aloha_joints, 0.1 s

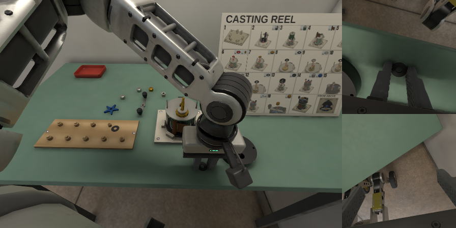R joints 130 64 -103 95 -71 111 -148, 400 -357 1075, 0 0 -100, 0 -100 0, 110. L joints 116 13 -116 121 104 -61 120, 297 17 862, 0 0 -100, -36 93 0, 23. Torso joints 329. Base. Head 22 45. Camera 115 30 1204, 65 26 -71, 37 -93 0
[2.025, 0.226, -2.017, 2.118, 1.812, -1.073, 2.093, 0.21, 2.262, 1.125, -1.794, 1.656, -1.235, 1.945, -2.579, 1.00, 0.329, 0.000, 0.000, 0.000, 0.379, 0.790]

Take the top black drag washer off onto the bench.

[2.024, 0.226, -2.019, 2.118, 1.810, -1.072, 2.094, 0.34, 2.261, 1.125, -1.794, 1.655, -1.235, 1.945, -2.580, 1.00, 0.329, 0.000, 0.000, 0.000, 0.379, 0.790]
